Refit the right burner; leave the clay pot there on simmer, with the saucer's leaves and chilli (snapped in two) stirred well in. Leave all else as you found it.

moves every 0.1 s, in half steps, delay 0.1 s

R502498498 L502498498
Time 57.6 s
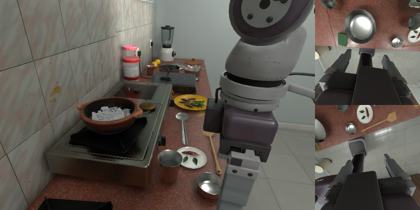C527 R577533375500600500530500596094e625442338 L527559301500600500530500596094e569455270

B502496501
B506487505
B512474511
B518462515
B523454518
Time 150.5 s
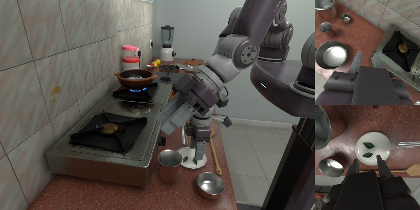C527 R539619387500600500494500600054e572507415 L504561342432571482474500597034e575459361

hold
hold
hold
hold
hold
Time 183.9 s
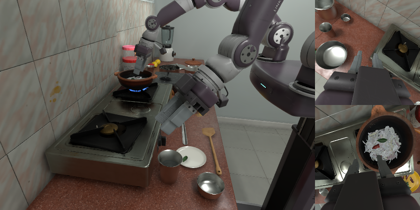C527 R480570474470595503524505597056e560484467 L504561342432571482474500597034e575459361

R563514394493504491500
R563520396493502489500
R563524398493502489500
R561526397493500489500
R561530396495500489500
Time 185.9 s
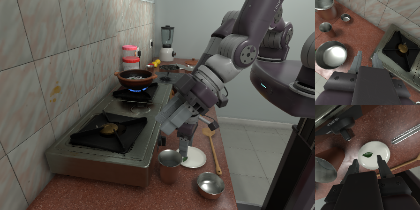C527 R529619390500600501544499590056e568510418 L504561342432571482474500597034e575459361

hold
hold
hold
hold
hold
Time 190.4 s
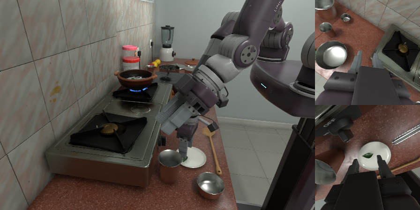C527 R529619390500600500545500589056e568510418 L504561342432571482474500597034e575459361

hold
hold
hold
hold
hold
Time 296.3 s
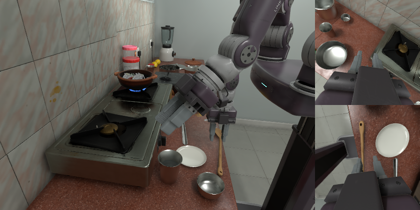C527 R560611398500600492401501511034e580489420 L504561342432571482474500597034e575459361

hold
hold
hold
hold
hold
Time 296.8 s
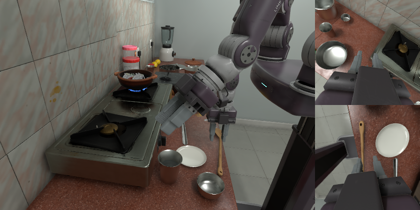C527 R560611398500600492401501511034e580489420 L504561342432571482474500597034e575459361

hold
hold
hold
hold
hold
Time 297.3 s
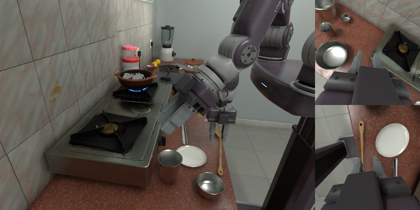C527 R560611398500600492401501511034e580489420 L504561342432571482474500597034e575459361

hold
hold
hold
hold
hold
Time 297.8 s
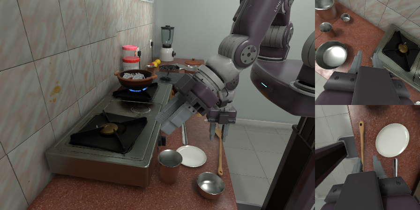C527 R560611398500600492401501511034e580489420 L504561342432571482474500597034e575459361

hold
hold
hold
hold
hold
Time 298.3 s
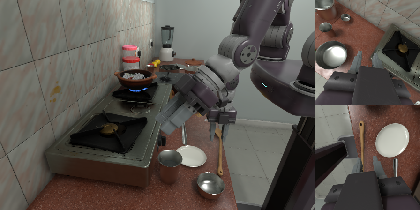C527 R560611398500600492401501511034e580489420 L504561342432571482474500597034e575459361

hold
hold
hold
hold
hold
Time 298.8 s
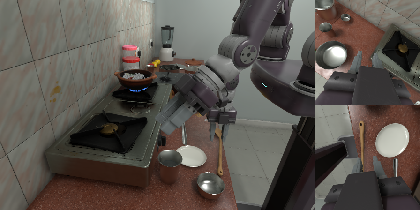C527 R560611398500600492401501511034e580489420 L504561342432571482474500597034e575459361

hold
hold
hold
hold
hold
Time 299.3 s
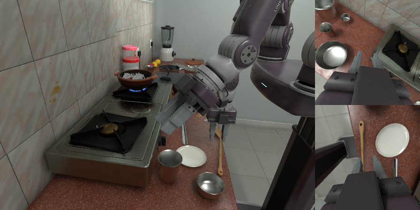C527 R560611398500600492401501511034e580489420 L504561342432571482474500597034e575459361

hold
hold
hold
hold
hold
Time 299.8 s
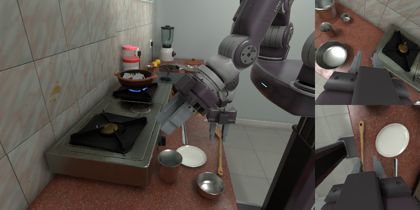C527 R560611398500600492401501511034e580489420 L504561342432571482474500597034e575459361

hold
hold
hold
hold
hold
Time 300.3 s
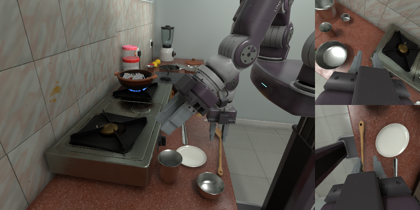C527 R560611398500600492401501511034e580489420 L504561342432571482474500597034e575459361

hold
hold
hold
hold
hold
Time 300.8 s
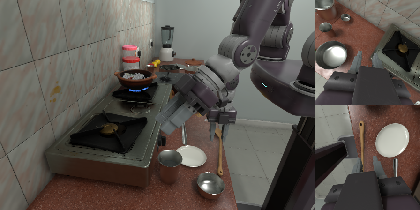C527 R560611398500600492401501511034e580489420 L504561342432571482474500597034e575459361

hold
hold
hold
hold
hold
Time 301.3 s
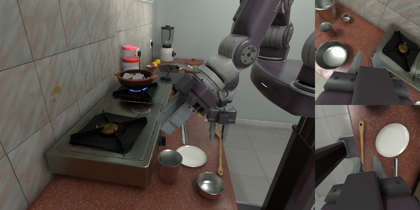C527 R560611398500600492401501511034e580489420 L504561342432571482474500597034e575459361

hold
hold
hold
hold
hold
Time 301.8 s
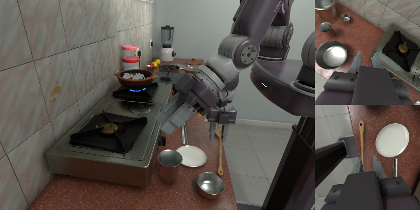C527 R560611398500600492401501511034e580489420 L504561342432571482474500597034e575459361

hold
hold
hold
hold
hold
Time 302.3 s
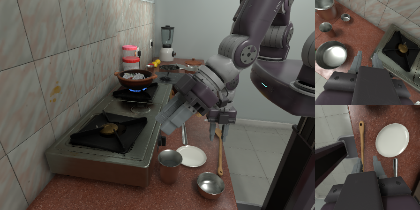C527 R560611398500600492401501511034e580489420 L504561342432571482474500597034e575459361

hold
hold
hold
hold
hold
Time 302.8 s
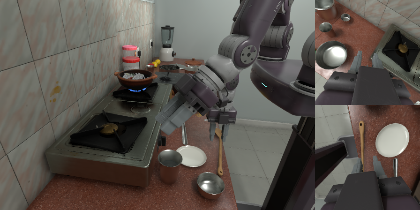C527 R560611398500600492401501511034e580489420 L504561342432571482474500597034e575459361

hold
hold
hold
hold
hold
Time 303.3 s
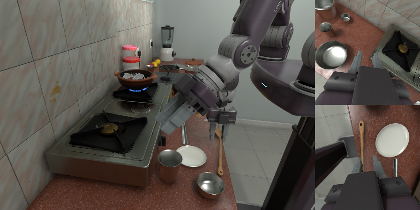C527 R560611398500600492401501511034e580489420 L504561342432571482474500597034e575459361

hold
hold
hold
hold
hold
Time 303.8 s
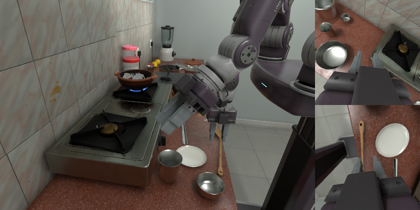C527 R560611398500600492401501511034e580489420 L504561342432571482474500597034e575459361

hold
hold
hold
hold
hold
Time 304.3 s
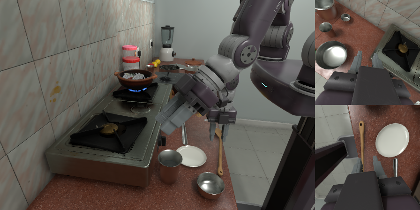C527 R560611398500600492401501511034e580489420 L504561342432571482474500597034e575459361

hold
hold
hold
hold
hold
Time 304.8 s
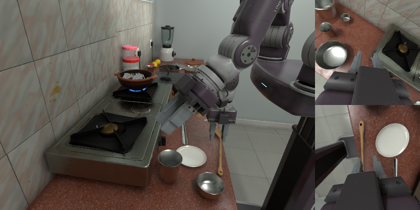C527 R560611398500600492401501511034e580489420 L504561342432571482474500597034e575459361

hold
hold
hold
hold
hold
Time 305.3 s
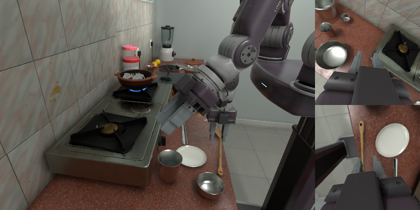C527 R560611398500600492401501511034e580489420 L504561342432571482474500597034e575459361

hold
hold
hold
hold
hold
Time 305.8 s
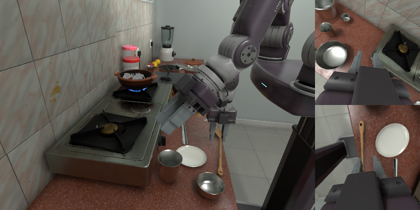C527 R560611398500600492401501511034e580489420 L504561342432571482474500597034e575459361

hold
hold
hold
hold
hold
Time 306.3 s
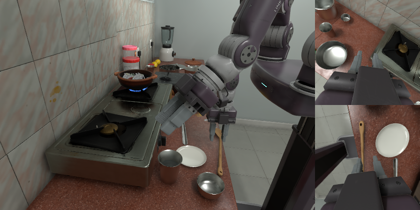C527 R560611398500600492401501511034e580489420 L504561342432571482474500597034e575459361

hold
hold
hold
hold
hold
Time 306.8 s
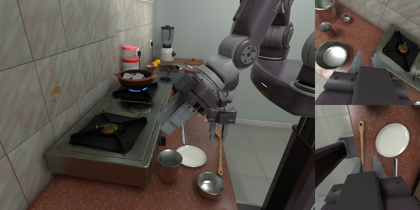C527 R560611398500600492401501511034e580489420 L504561342432571482474500597034e575459361

hold
hold
hold
hold
hold
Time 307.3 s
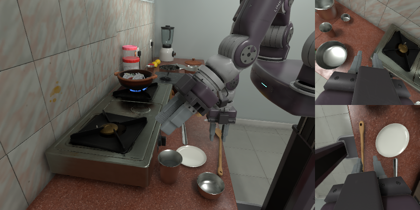C527 R560611398500600492401501511034e580489420 L504561342432571482474500597034e575459361

hold
hold
hold
hold
hold
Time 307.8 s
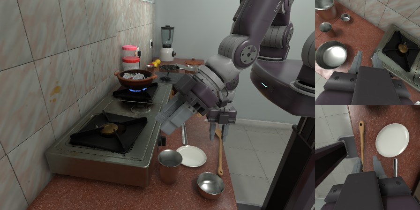C527 R560611398500600492401501511034e580489420 L504561342432571482474500597034e575459361

hold
hold
hold
hold
hold
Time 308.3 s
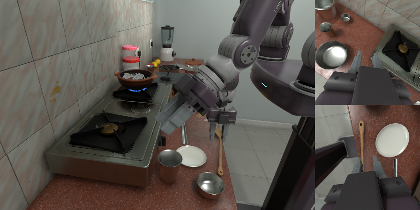C527 R560611398500600492401501511034e580489420 L504561342432571482474500597034e575459361

hold
hold
hold
hold
hold
